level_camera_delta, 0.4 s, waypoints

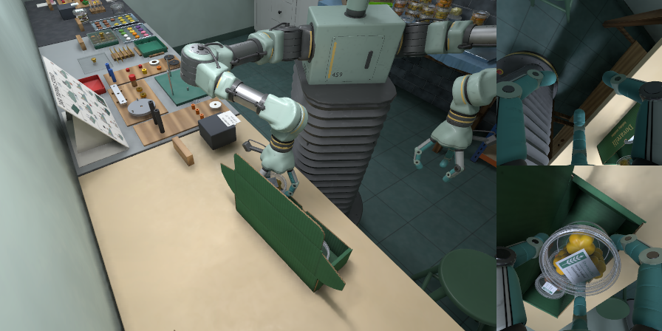R 52 667 557, -15 98 -12, 78 19 60, 83, tips 0 -52 146, 43 27 147, -40 25 146. L 536 641 600, -4 98 -19, 14 -19 -97, 70, tips 0 43 145, 37 -21 145, -37 -21 145. Base. Camera 805, -1 72 70, 100 2 0

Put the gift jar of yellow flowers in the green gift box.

R498551501500500500485t500507499i482492497m515495497 L500500500500500500501t500500500i500500500m500500500 B500500500
